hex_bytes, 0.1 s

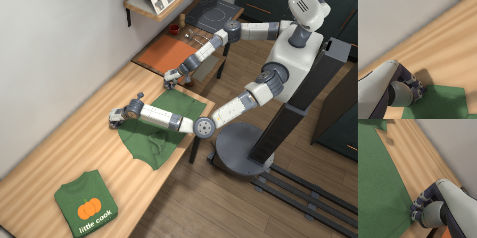R 21 1101 963, -3 100 0, -100 -3 3, 0, tips 15 39 125, 21 53 126, 2 48 125, -13 47 122, -28 49 109. L -236 1102 713, -3 100 1, 94 3 -33, 0, tips 14 -45 124, 22 -50 125, 4 -46 125, -13 -47 121, -28 -49 109. Base. Camera 1917, 6 83 56, 100 -7 0

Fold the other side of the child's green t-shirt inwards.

800800800800800800FFF800800800800800800800800800800800800800800800800800800800800800FFF7F580C7FE800800800800800800800800800800800800800800800
